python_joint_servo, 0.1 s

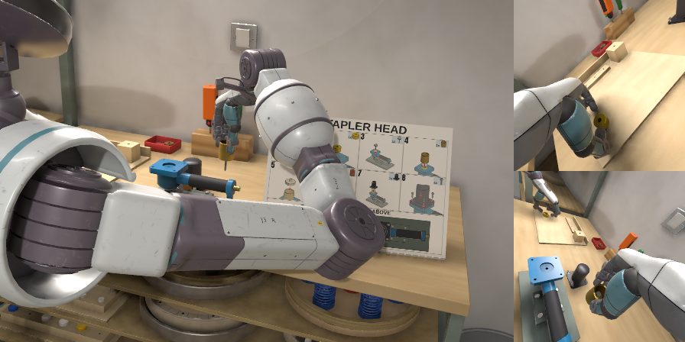R joints 104 35 -47 104 75 -83 5, 766 -43 165, 1 5 -100, 60 80 4, 32, tips 22 30 153, 34 81 155, 9 83 155. L joints 89 92 -58 112 81 -50 15, 655 528 21, -1 -1 -100, -99 16 1, 25, tips 24 -27 133, 25 -90 135, 8 -54 93. Torso joints 288. Base. Camera -325 -712 594, 82 44 -37, 49 -87 6
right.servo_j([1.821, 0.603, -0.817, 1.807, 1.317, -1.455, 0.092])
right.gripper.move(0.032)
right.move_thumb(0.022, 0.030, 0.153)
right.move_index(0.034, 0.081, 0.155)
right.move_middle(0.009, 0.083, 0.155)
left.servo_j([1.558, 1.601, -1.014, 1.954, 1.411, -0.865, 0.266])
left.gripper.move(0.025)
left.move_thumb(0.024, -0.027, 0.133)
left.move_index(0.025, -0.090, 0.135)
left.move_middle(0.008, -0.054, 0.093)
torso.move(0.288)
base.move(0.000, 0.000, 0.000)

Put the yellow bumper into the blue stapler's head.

right.gripper.move(0.017)
right.move_thumb(0.024, 0.050, 0.148)
right.move_index(0.032, 0.070, 0.152)
right.move_middle(0.009, 0.075, 0.152)
left.servo_j([1.549, 1.601, -1.020, 1.954, 1.402, -0.850, 0.270])
left.move_thumb(0.024, -0.026, 0.133)
left.move_index(0.024, -0.090, 0.135)
left.move_middle(0.008, -0.054, 0.092)
